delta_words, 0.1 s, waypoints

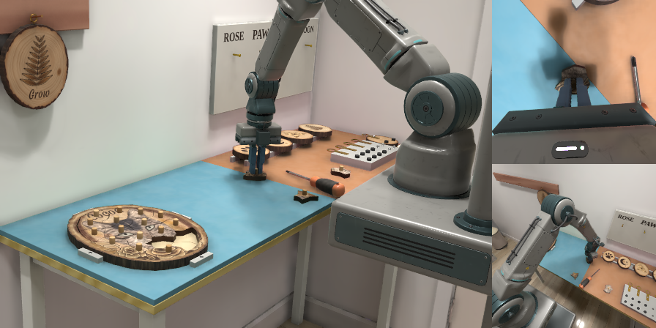R 58 522 1612, 0 100 0, 95 0 32, 9. Base. Camera 1331, 2 30 95, 100 -6 0

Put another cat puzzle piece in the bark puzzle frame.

R left 1 up 25 near 3 ccw 1 close 9 B500500500
